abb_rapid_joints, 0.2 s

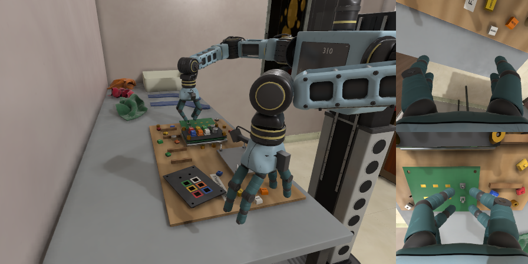R joints 93 66 -103 102 -91 80 -144, 467 -322 60, -1 0 -100, 100 0 -1, 24, tips 19 -20 131, 19 20 130, -19 20 130, -19 -20 130. L joints 105 62 -112 103 -85 80 -123, 472 298 93, 0 0 -100, -95 -31 0, 112, tips 19 66 131, 19 -66 131, -19 -66 131, -19 66 131. Torso joints 648. Base. Camera 693 629 403, -25 -89 -39, -96 27 0
T_ROB_R: MoveAbsJ [92.9,65.8,-103.1,101.9,-90.9,79.7,-143.8], vmax, fine, tool0;
T_ROB_R: g_MoveTo 23.9;
T_ROB_R: Set_thumb [18.6,-19.7,130.7];
T_ROB_R: Set_index [18.6,20.5,130.4];
T_ROB_R: Set_middle [-18.6,20.5,130.4];
T_ROB_R: Set_ring [-18.6,-20.4,130.4];
T_ROB_L: MoveAbsJ [104.6,62.1,-111.5,103.1,-85.3,80.1,-122.9], vmax, fine, tool0;
T_ROB_L: g_MoveTo 111.7;
T_ROB_L: Set_thumb [18.6,66.1,131.0];
T_ROB_L: Set_index [18.6,-66.1,131.0];
T_ROB_L: Set_middle [-18.6,-66.1,131.0];
T_ROB_L: Set_ring [-18.6,66.1,131.0];
Set_torso [648.2];
Set_base [0.0,0.0,0.0];

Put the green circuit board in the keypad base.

T_ROB_R: MoveAbsJ [92.6,62.8,-104.8,102.9,-96.3,80.8,-138.9], vmax, fine, tool0;
T_ROB_R: g_MoveTo 27.6;
T_ROB_R: Set_thumb [18.6,-21.7,131.3];
T_ROB_R: Set_index [18.6,22.1,131.3];
T_ROB_R: Set_middle [-18.6,22.1,131.3];
T_ROB_R: Set_ring [-18.6,-22.1,131.3];
T_ROB_L: MoveAbsJ [104.6,62.1,-111.5,103.0,-85.2,80.1,-123.0], vmax, fine, tool0;
Set_base [0.0,-0.1,0.0];
